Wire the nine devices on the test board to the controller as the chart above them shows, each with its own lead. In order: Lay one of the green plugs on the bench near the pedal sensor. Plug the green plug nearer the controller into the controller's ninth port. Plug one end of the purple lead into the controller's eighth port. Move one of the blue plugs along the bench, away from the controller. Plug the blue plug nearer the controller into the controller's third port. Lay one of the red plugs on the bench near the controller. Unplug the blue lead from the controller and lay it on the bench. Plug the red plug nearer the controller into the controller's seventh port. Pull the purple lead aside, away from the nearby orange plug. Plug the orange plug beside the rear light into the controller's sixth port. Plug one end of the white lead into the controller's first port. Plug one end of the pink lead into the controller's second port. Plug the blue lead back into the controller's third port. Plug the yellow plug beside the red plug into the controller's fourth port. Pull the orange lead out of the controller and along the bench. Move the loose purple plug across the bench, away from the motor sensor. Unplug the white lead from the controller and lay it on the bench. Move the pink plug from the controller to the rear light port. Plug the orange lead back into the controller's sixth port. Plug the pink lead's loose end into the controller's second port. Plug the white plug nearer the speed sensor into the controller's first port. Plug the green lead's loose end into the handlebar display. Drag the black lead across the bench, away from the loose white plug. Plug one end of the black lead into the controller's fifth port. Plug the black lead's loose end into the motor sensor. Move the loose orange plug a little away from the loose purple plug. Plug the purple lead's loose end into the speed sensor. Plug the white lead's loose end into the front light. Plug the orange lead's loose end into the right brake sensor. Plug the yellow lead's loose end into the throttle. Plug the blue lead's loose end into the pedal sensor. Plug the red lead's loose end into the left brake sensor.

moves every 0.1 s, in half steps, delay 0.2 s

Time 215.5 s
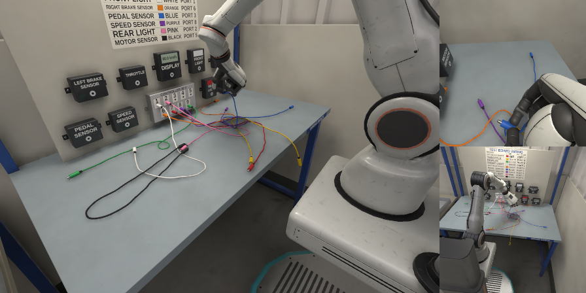C531 R496573479459586528587528542000t523552654i526578656m509564589r485560580l469559573e559467375

R396510475493458520500
R398516487494460518500
R409526505495470514500
R422532524496482509500
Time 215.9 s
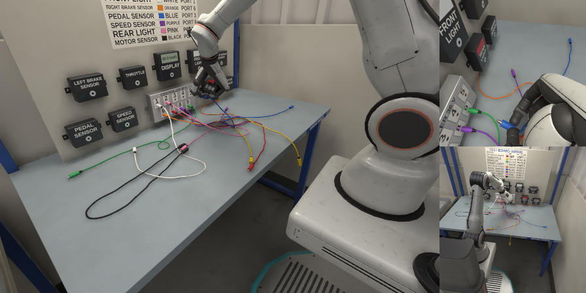C531 R475575473444582511569539562000t523552654i526578656m509564589r485560580l469559573e558467375

R443532530498492506500
R465524527
R484514515
R495506506
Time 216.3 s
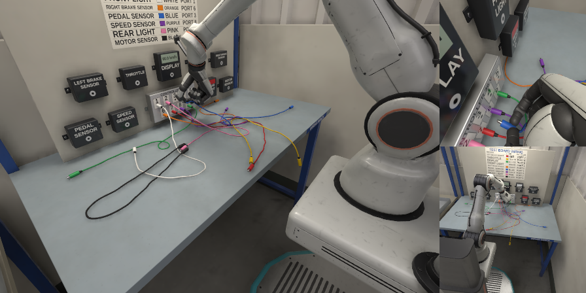C531 R459581477439579502559543569000t523552654i526578656m509564589r485560580l469559573e549475382

Rr500501499l500500499
Rt503515493i503485492m500500499r500501498l500501499
Rt503510496i502489495m500501498r500502498l500501498
Rt503509497i502491496r500501499l501500499
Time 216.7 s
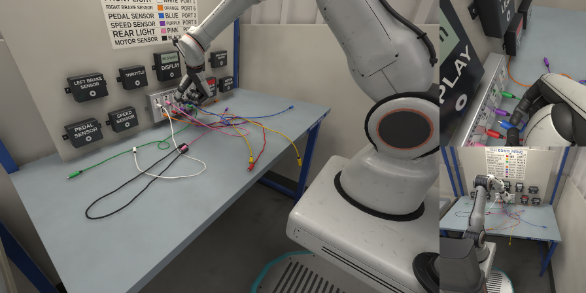C531 R458583479438579502558543569000t523552654i526578656m509564589r486561580l468559572e547477384

R502498501498500499500i502491495m499500500l501500500
R496498505495498496500t502508497i501492496m500499501r500499501l501499501
R491500508493498492500t502505498i501495498m500499503r500499502l501499502
R490500510494498491500m500499505r500498504l501498504
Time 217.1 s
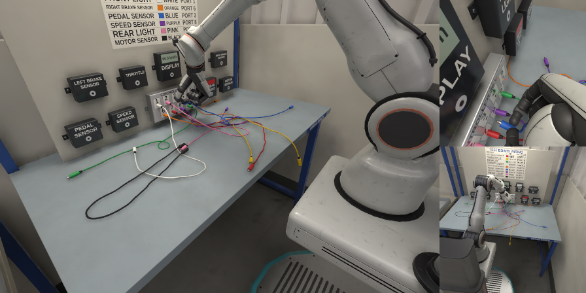C531 R458583479439579502559544568000t523552655i526578657m509565588r486562578l469560571e547478384

R490500510493496492500i501495498m500499506r500498505l501498505
R491500508492496491500i500495497m500499505r500498504l501499504
R491500508493498492500t501506498i500494497
R492498507t501507497
